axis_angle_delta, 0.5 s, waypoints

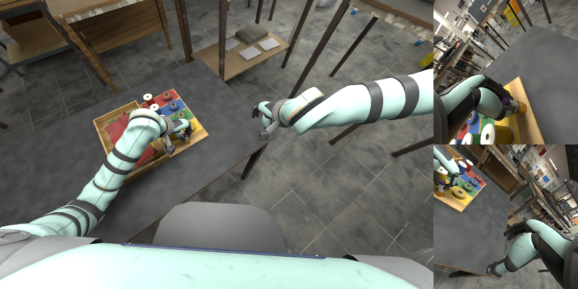R 427 -114 161, 0 0 -100, 95 32 0, 65, tips 13 0 105, 18 78 106, 4 78 106. L 431 142 57, 0 0 -100, -82 57 0, 7, tips 13 -27 104, 18 -48 105, 4 -44 106. Base. Camera 141 4 582, 44 3 -90, 5 -100 -1

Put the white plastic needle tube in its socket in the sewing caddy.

right position: 0.0 0.0 0.0; gripper: 6.5; thumb: 0.0 -0.1 0.0; index: 0.0 0.0 0.0; middle: 0.0 0.0 0.0
left position: 0.0 0.0 0.0; gripper: 1.0; thumb: 0.0 0.2 0.0; index: 0.0 -0.2 0.0; middle: 0.0 -0.2 0.0
base: 0.0 0.0 0.0
